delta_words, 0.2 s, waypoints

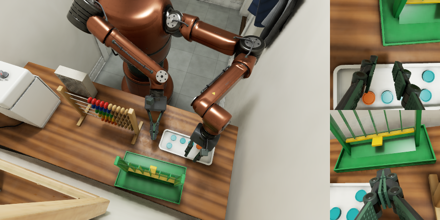R -17 772 240, -5 57 -82, -100 0 6, 0. L 157 789 153, -18 94 -29, -83 1 55, 32. Camera 867, 4 90 43, 100 -4 0

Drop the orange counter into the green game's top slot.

R left 15 up 16 away 35 L right 32 down 15 away 21 tipaway 9 ccw 8 tipright 5
